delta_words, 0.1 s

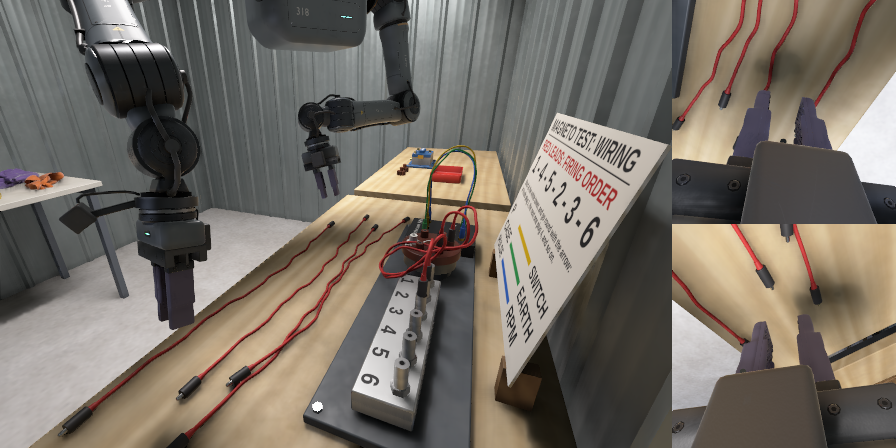R -213 261 332, -1 97 -26, 75 -16 -65, 25. L -21 259 853, 23 95 -20, -95 26 16, 25. Base. Camera 396, -1 39 92, 100 2 0

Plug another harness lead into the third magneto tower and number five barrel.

R left 39 down 13 near 4 tipnear 4 ccw 5 tipleft 5 L left 10 down 13 away 19 tipaway 7 cw 3 tipleft 1 B500500500
